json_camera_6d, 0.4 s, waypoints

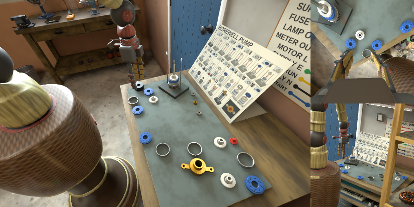R -84 -108 692, 9 69 72, -26 71 -65, 66. Base. Camera 555, -8 -69 -72
{"arm": {"position": [-0.084, -0.108, 0.692], "rotation": [0.962, 0.129, -0.239, -0.258, 0.711, -0.654], "gripper": 0.066}, "base": [0.000, 0.000, 0.000]}

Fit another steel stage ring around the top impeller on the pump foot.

{"arm": {"position": [-0.117, -0.050, 0.732], "rotation": [0.956, 0.152, -0.252, -0.283, 0.709, -0.646], "gripper": 0.066}, "base": [0.000, -0.001, 0.000]}
